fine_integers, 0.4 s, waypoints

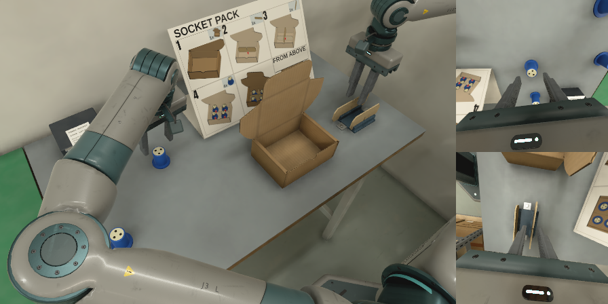R 514 -248 74, -1 0 -100, 100 1 -1, 30. L 668 304 82, 26 3 -97, -12 99 0, 61. Base. Camera 136 455 694, 52 -36 -78, -56 -83 0
51362,-24758,7378,-22144,-22273,101,3021,66824,30408,8205,-1791,28729,251,6051,0,0,0

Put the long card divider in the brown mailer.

51404,-24750,4723,-22148,-22270,51,3021,66794,30405,8226,-1791,28727,252,6051,-1,0,0
